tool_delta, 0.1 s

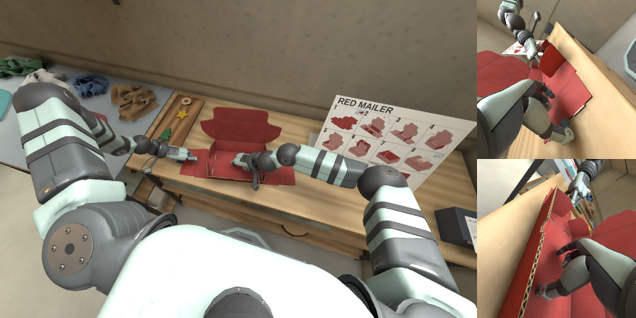R 16 667 312, 6 99 11, -86 0 50, 47, tips 11 -1 104, 13 80 104, 5 37 63, -8 34 55. L -215 675 345, 21 97 13, -98 21 2, 31, tips 13 -9 91, 13 -68 91, 5 -37 62, -8 -34 55. Base. Head 17 62. Camera 1461, 0 88 47, 100 0 0

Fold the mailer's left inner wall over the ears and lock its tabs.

R502499511499501500485t501510500i502497501m500500500r500500500 L498493490517501498485t502496499i500500500m500499500r500501500 B500500500
